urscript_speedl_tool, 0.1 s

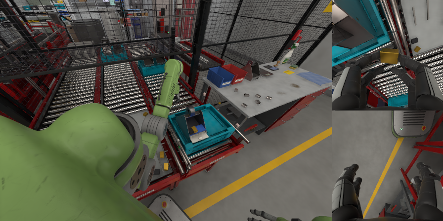R 433 677 -45, 0 100 0, -73 0 68, 126, tips 18 -74 147, 18 74 147, -18 74 147, -18 -74 147. L 31 497 582, -3 98 17, -100 -4 7, 31, tips 18 23 146, 18 -24 146, -18 -17 145, -18 16 145. Base. Head 43 46. Camera 774, 0 72 70, 100 0 0

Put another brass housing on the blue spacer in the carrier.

speedl(in_tool([0.000, 0.000, 0.000, 0.00, 0.00, 0.00]), a=5) # right
rq_move(0) # right
set_thumb([0.000, 0.000, 0.000]) # right
set_index([0.000, 0.000, 0.000]) # right
set_middle([0.000, 0.000, 0.000]) # right
set_ring([0.000, 0.000, 0.000]) # right
speedl(in_tool([0.024, -0.254, -0.115, -0.01, 0.01, -0.02]), a=5) # left
rq_move(222) # left
set_thumb([0.000, 0.000, 0.000]) # left
set_index([0.000, 0.000, 0.000]) # left
set_middle([0.000, 0.000, 0.000]) # left
set_ring([0.000, 0.000, 0.000]) # left
set_base([0.000, 0.000, 0.00])
set_head([0.00, 0.00])
